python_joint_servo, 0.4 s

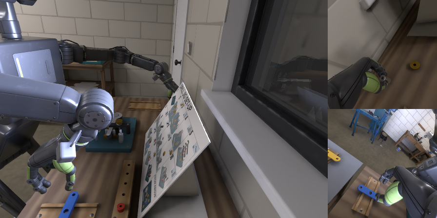R joints 109 42 -122 77 -63 112 14, 441 -340 125, -1 0 -100, -97 -26 1, 37, tips 15 21 125, 24 73 125, 7 73 125, -10 40 66, -21 39 59. L joints 81 57 -88 75 83 -47 6, 608 359 55, -1 0 -100, -97 25 1, 11, tips 15 -33 124, 24 -58 126, 7 -60 126, -10 -40 62, -21 -39 57. Torso joints 422. Base. Camera 730 -585 478, -17 89 -43, 98 21 6
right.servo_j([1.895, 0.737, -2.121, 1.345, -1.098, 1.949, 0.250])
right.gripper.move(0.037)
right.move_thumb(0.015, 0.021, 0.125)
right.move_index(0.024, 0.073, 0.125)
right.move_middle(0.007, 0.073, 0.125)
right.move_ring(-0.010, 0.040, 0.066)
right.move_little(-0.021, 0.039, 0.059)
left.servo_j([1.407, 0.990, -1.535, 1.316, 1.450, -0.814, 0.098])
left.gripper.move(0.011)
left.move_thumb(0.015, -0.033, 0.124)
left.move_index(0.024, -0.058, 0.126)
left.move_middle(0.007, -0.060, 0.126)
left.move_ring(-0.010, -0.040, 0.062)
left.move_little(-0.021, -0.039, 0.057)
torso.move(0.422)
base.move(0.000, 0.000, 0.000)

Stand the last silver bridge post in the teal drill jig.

right.servo_j([1.896, 0.737, -2.121, 1.344, -1.097, 1.951, 0.249])
left.servo_j([1.507, 1.047, -1.586, 1.669, 1.260, -0.918, 0.468])
left.gripper.move(0.000)
left.move_thumb(0.017, -0.048, 0.120)
left.move_index(0.022, -0.050, 0.123)
left.move_middle(0.006, -0.052, 0.122)
left.move_ring(-0.010, -0.040, 0.058)
left.move_little(-0.021, -0.040, 0.054)
torso.move(0.421)
